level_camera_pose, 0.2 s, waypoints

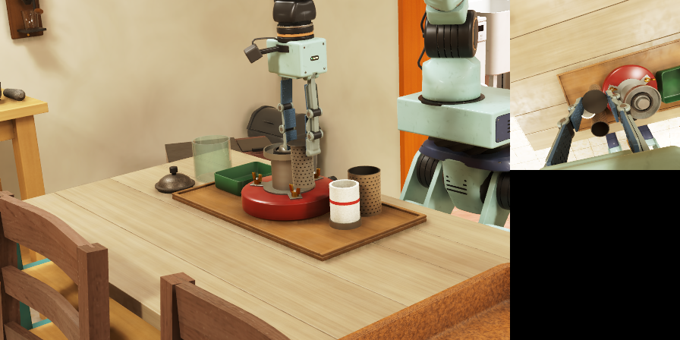R 58 373 1406, 0 100 0, -60 0 80, 50. Base. Camera 547, -2 29 96, 100 7 0
R515593601500600500440500580050 B500500500

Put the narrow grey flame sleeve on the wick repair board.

R515603597500600500440500580045
